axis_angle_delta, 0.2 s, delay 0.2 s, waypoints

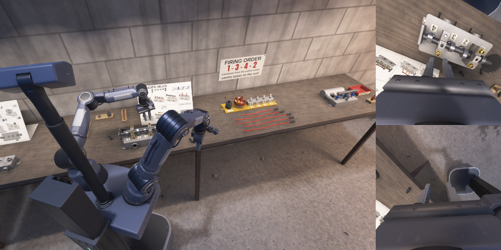R 382 -387 185, 0 0 -100, -100 -1 0, 40. L 537 16 174, 0 0 -100, -73 69 0, 21. Base. Camera -348 -550 1037, 70 22 -68, 28 -96 -2

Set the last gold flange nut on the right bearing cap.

right position: 0.1 0.0 0.0; rotation: 0.20 0.26 -0.94 0.5
left position: -0.5 5.1 1.0; rotation: -0.07 0.04 1.00 14.7; gripper: 3.0
base: 0.0 0.0 0.0
